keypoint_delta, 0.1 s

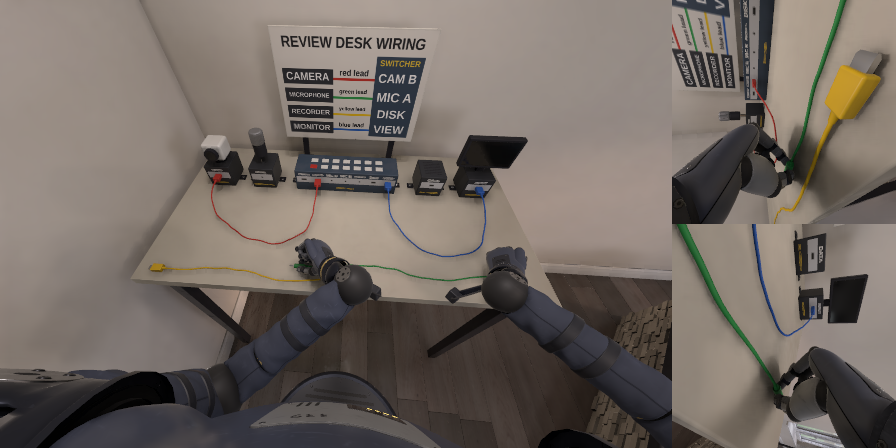R 441 564 279, 71 71 -1, 7 -5 100, 0, tips 14 37 124, 18 57 127, 6 44 70, -10 40 62, -21 39 56. L -89 566 307, -70 71 7, -5 5 -100, 0, tips 14 -37 124, 16 -58 126, 6 -44 71, -10 -40 62, -21 -39 56. Camera 1428, 0 79 62, 100 0 0

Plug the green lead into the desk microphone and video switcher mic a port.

R496499500499501494499501503t503517494i501481493m500500497r500500497l500500498 L499497500499499501500499501t503484494i503517493m500500498r500500498l500499498
